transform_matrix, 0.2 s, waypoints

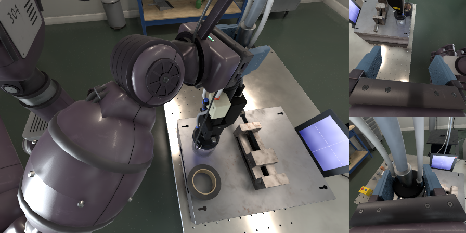R 683 -318 609, 90 39 -20, 39 -92 -1, 56. L 575 125 592, 9 -82 -57, -99 0 -16, 94. Camera 536 -528 774, 8 51 -86, 99 -16 0
right matrix: 0.191 0.392 0.900 0.683 0.072 -0.920 0.385 -0.318 0.979 -0.009 -0.204 0.609; gripper: 0.056
left matrix: -0.128 -0.988 0.088 0.575 -0.574 0.001 -0.819 0.125 0.809 -0.156 -0.567 0.592; gripper: 0.094

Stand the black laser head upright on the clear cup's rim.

right matrix: 0.187 0.392 0.901 0.678 0.074 -0.920 0.385 -0.317 0.980 -0.006 -0.201 0.597; gripper: 0.046
left matrix: -0.129 -0.988 0.089 0.574 -0.573 0.001 -0.819 0.125 0.809 -0.157 -0.566 0.593
